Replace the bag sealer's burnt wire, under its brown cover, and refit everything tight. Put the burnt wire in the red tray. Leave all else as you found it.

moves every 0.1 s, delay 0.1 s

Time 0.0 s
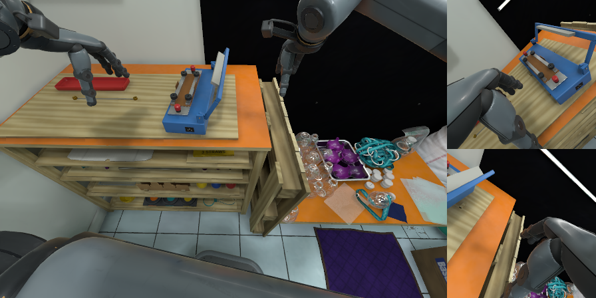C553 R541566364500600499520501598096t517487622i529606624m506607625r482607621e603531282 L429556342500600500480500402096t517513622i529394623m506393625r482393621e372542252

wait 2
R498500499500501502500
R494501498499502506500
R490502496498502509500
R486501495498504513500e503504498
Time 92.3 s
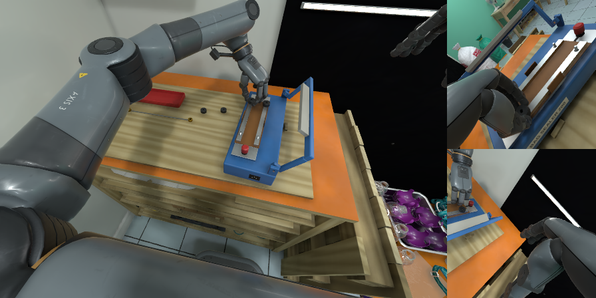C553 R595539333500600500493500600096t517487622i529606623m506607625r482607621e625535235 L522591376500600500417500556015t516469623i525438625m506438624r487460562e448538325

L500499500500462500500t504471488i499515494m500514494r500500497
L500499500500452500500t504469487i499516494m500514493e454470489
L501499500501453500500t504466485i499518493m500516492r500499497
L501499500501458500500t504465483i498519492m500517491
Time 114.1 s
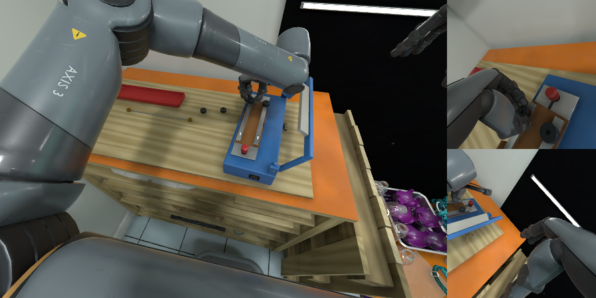C553 R595538333500600500493500600096t517487622i529606623m506607625r482607621e625535235 L523590376501600500580499441016t516470623i525438624m506438624r486458557e467519317

L500500499500488500500
L500500499
hold
hold
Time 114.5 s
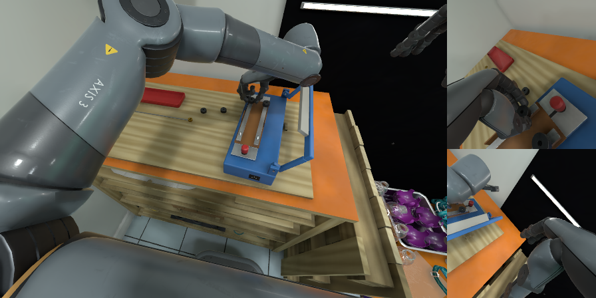C553 R595538333500600500493500600096t517487622i529606623m506607625r482607621e625535235 L523591376501600500589499455016t516471623i525438624m506438624r486458557e470520317

Lt502489497i500504499m500506498
L500499499499501500500t500498500i500501500m500501500
Lt500501500i500499500m500499500
L500500499500503500500t500502500i500499500m500499500
L500500499500512500500t500502500i500498500m500498500
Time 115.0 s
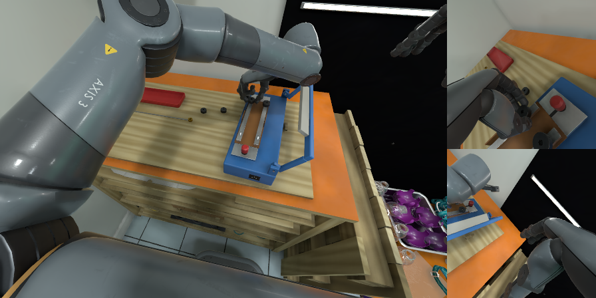C553 R595538333500600500493500600096t517487622i529606623m506607625r482607621e625535235 L523590376501600499589499454019t516472623i525436624m506436625r486458557e470520317

L500499499500522500500t500502500i500498500m500498500
L499499500501536500500m500498500
L499500500500548500500e457481501
L499500499500552500500m500498500r500501502
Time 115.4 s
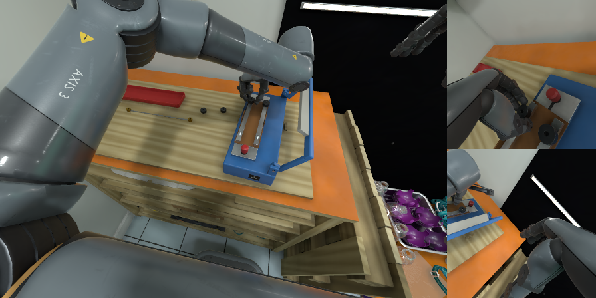C553 R595539333500600500493500600096t517487622i529606623m506607625r482607621e625535235 L523590376500600500561500421024t516474623i525434624m506434625r486458557e456514318

L500499499500554499500i500499500r500501505
L499500500499554499500t501501500i500498500m500498500r500502506e451498498
L499500500500554499500r500501506
L499500500500550499500
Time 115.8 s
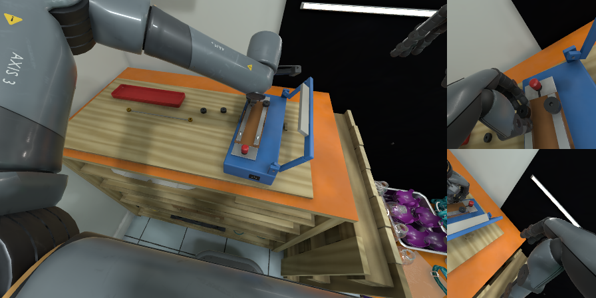C553 R595539333500600500493500600096t517487622i529606623m506607625r482607621e625535235 L523590376500600499484499401026t516475623i525433624m506432625r487460562e436513317

L499500501500545499500r500500503e479501496
L499500501500542499500r500500502
L500499501500537499500i500499500
L500500502500534500500r500500501e490524507
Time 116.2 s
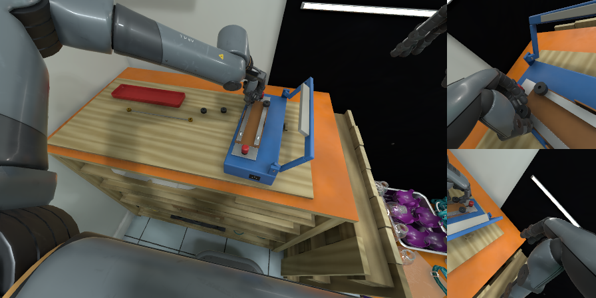C553 R595538333500600500493500600096t517487622i529606623m506607625r482607621e625535235 L523590375500600499430500428027t517475623i525432624m506431625r487460566e430514316

L499500502500534500500e490539511
L498500501500538500500e495551513
L499500500500541500500e507555513
L499500500500546500500
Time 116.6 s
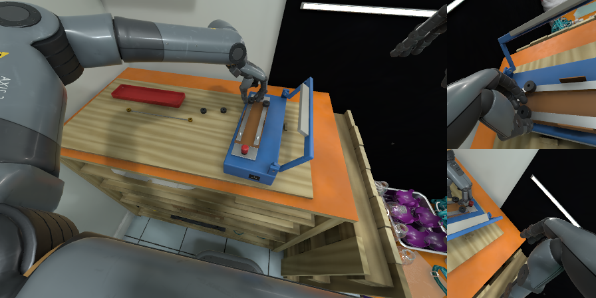C553 R595539333500600500493500600096t517487622i529606623m506607625r482607621e625535235 L523590376500600500402500482027t517475623i526431624m506431625r487460566e428536322

L500500501500550500500
L501500500500546500500
L501501499500536501500
L500499499501522501500
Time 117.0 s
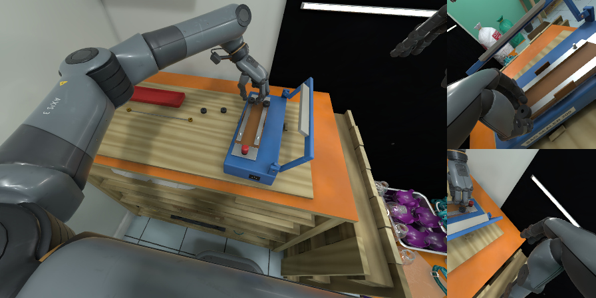C553 R595539333500600500493500600096t517487622i529606623m506607625r482607621e625535235 L522591376501600499412501548027t517475623i526431624m506431625r487460566e447543325

hold
hold
hold
L501500500500500500500m500501500
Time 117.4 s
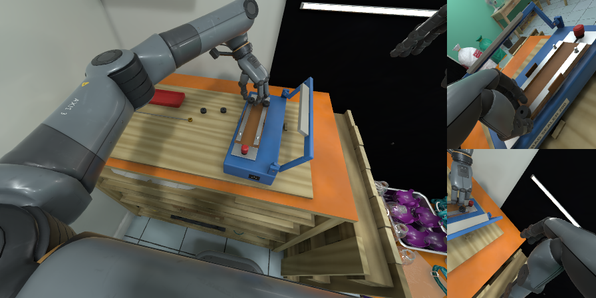C553 R595539333500600500493500600096t517487622i529606623m506607625r482607621e625535235 L522590376500600500419501559027t517475623i526431624m506432624r487460567e450543325

Lt500496500i500503500m500505500
hold
Lt500496500i500503500m500505500
Lt500501500i500503500m500505500
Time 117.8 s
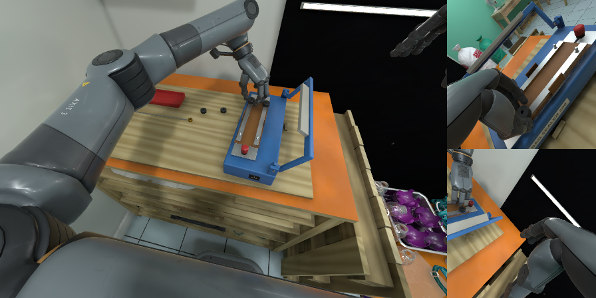C553 R595539333500600500493500600096t517487622i529606623m506607625r482607621e625535235 L522590376501600500419501559022t517473623i525433624m506435625r487460567e450543325

Li500503500m500505500
Li500503501m500500499
Li500504500m500499499
Li500505500
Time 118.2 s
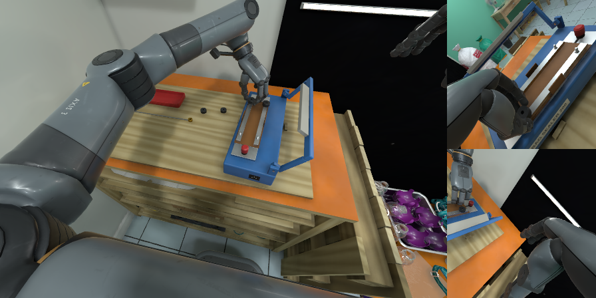C553 R595539333500600500493500600096t517487622i529606623m506607625r482607621e625535235 L522590376501600500419501559021t517474624i525437625m506438625r487460567e450543325

Lt500498500i500502500m500501500
Lt501491498i500504498m500504499r500500499
Lt501485496i499507497m500507497r500500497
Lt502483496i499509497m500507497
L499499501500492500500t501487497i499508498m500505498r500500497
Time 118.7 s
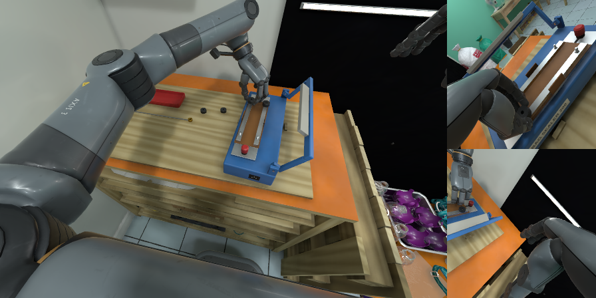C553 R595539333500600500493500600096t517487622i529606623m506607625r482607621e625535235 L522590376501600500419501559017t517472623i525438624m506439624r487460565e450543325

L500499501500480500500r500500497
L499499500500466500500m500506498r500500497e456493498
L499500500500454500500t502485496i499509497m500507497r500500497
L500499500500451500500t502483495i499510497m500508497r500500497e456477490
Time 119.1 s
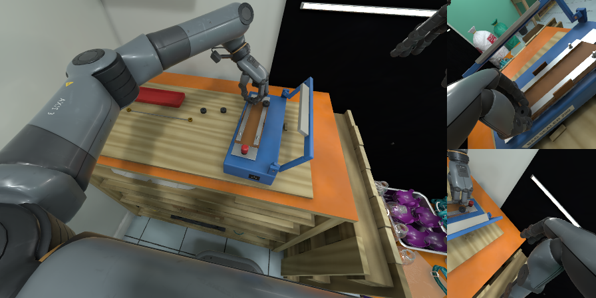C553 R595538333500600500493500600096t517487622i529606623m506607625r482607621e625535236 L522590376500600500403500524017t516471623i525438625m506438624r487460561e434540324

L500499500501455500500i499511496m500509496e473460489
L500500500501458500500r500499498e489448487
L500500500500461499500
L499499500500463499500t503482495m500508497r500499499e501468490
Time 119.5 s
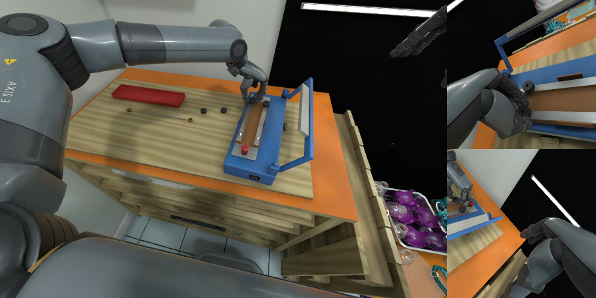C553 R595539333500600500493500600096t517487622i529606623m506607625r482607621e625535236 L523590376500600500409499458016t516471623i525439625m506439624r487459558e427523319

L499499500500464499500e508473493
L499500500500461500500r500499499
L500500499501458501500
L500500500501455501500e525492502
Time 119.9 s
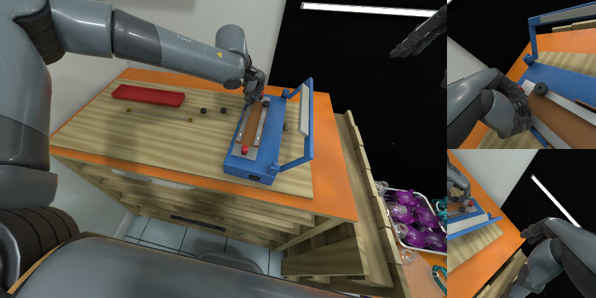C553 R595539333500600500493500600096t517487622i529606623m506607625r482607621e625535235 L523591376501600499446499416016t516471623i525438625m506438624r487458557e432515317

L500500500500450500500
L500500500500446501500e544496502
L500500500500445501500
L500500500500445501500e552506500
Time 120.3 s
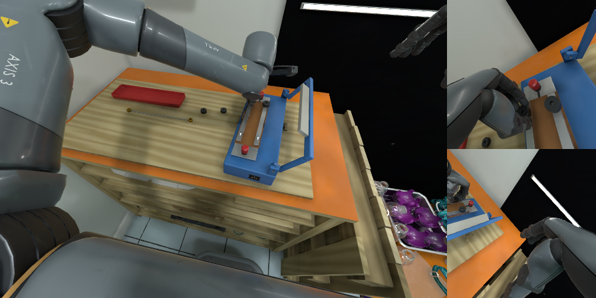C553 R595538333500600500493500600096t517487622i529606623m506607625r482607621e625535235 L523590376501600499520499402016t517471623i525438625m506439624r486458557e449514318

L500500500500446501500
L500500500500452501500
L500500499500463501500
L500500499500476501500
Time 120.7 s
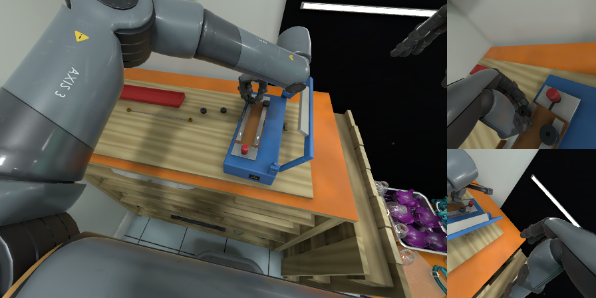C553 R595539333500600500493500600096t517487622i529606623m506607625r482607621e625535235 L523590377501600500581499442016t516471623i525438624m506439624r486458557e467520318

L500500499499489501500
Lt502485496i499509498m500507497r500499500
L500500499500500500500t502488497i499507498m500506498
Lt502487496i499508497m500506497
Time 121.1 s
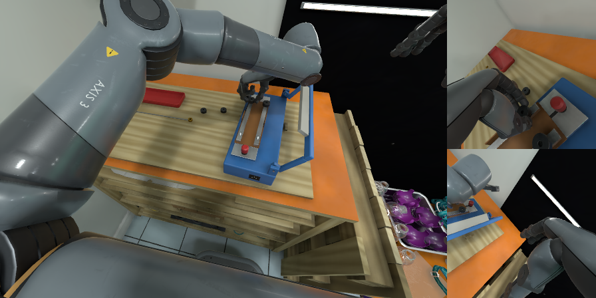C553 R595539333500600500493500600096t517487622i529606623m506607625r482607621e625535235 L523590376500600500590500455016t517471623i525438625m506439624r486457557e470522317

Lt502485496i499509497m500507497
L501500499500501500500t501492498i500505499m500504499
Lt499500500i500500501m500500501
L500500500500501500500t500501500i500499500m500499500
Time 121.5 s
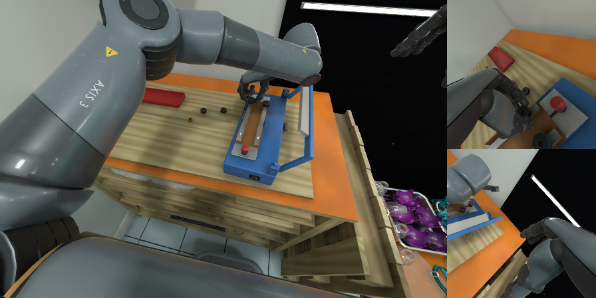C553 R595539333500600500493500600096t517487622i529606623m506607625r482607621e625535235 L523590376500600500589500455017t517471623i525437625m506438625r486457557e470522317

L500500500500502500500t500502500i500499500m500499500e500496499
L500500500500507500500t500502500i500498499m500498499
L500500500500516500500t500503500i500497500m500497500
L500500500500529500500i500496500m500496500
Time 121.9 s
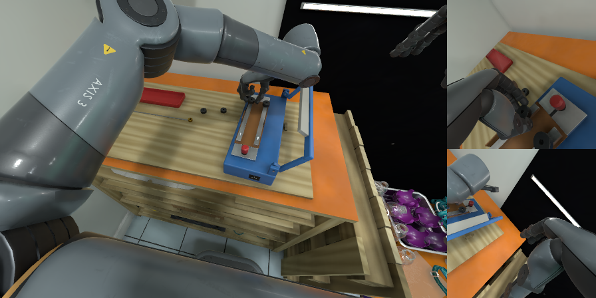C553 R595539333500600500493500600096t517487622i529606623m506607625r482607621e625535235 L523591376500600500587500450021t516474624i525435625m506436625r486457557e469520317

L500499500500543499500t500501500i500498500m500497500e461482502
L499499499500551499500
L499500498500554500500i500498500m500499500r500501503
L499500499500555500500i500499500m500499500r500502506e451496499
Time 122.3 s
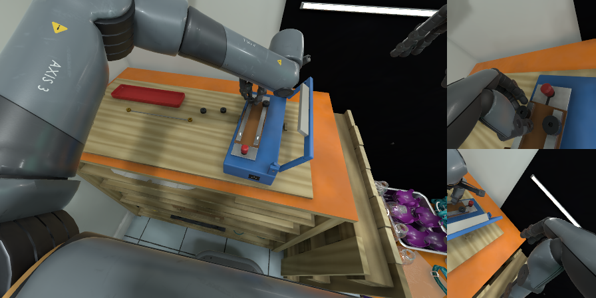C553 R595538333500600500493500600096t517487622i529606623m506607625r482607621e625535235 L523590376500600500535500406027t516475624i525432625m506433624r486457557e448514319

L499500500500554499500r500503507
L499500500500552499500r500502506e460503496
L499500500500547500500
L499500500500543500500r500500502e484501497
